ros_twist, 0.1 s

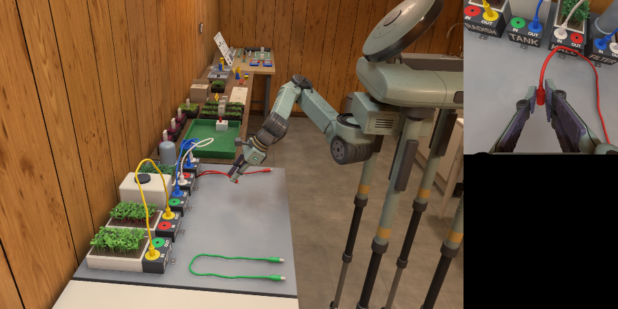R 635 54 106, 55 0 -84, 18 -98 12, 14. Base. Camera 560 1157 751, 7 -89 -45, -100 -9 2

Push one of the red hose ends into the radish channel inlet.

twist: {linear: {x: 0.132, y: 0.194, z: 0.022}, angular: {x: 0.13, y: -0.65, z: -0.15}}
gripper: {position: 0.000}
cmd_vel: {linear: {x: 0.000, y: 0.000}, angular: {z: 0.00}}
